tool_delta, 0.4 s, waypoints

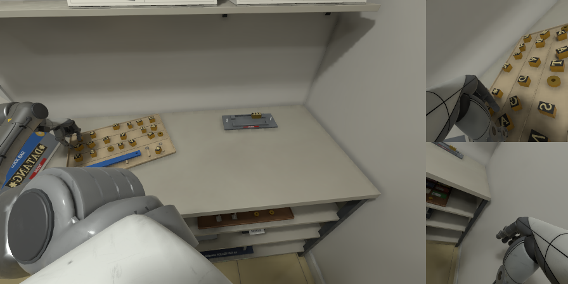R 533 462 -69, 0 100 0, 42 0 91, 104, tips 9 -10 133, 25 112 135, 6 113 135, -11 113 131. L -586 523 559, 0 100 0, -16 0 -99, 18, tips 15 -27 134, 16 -75 135, 7 -47 80, -11 -43 71. Base. Head 50 43. Camera 1374, 0 68 73, 100 0 0

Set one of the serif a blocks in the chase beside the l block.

R500500500500500500500t500500500i500500500m500500500r500500500 L500498519500500500501t500500500i500500500m500500500r500499500 B500500500
